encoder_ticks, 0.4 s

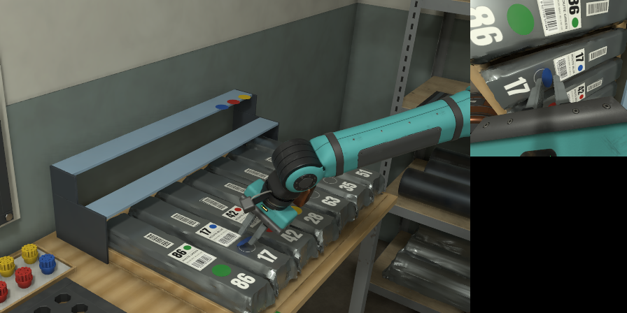R joints -29 10 96 -22 58 146, 754 308 103, 42 -13 -90, 86 -27 44, 20. Camera 508 1312 782, 25 -87 -43, -95 -30 5
1713,2159,3140,1793,2706,3712,20

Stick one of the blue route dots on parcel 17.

1762,2216,3057,2015,2881,3567,20
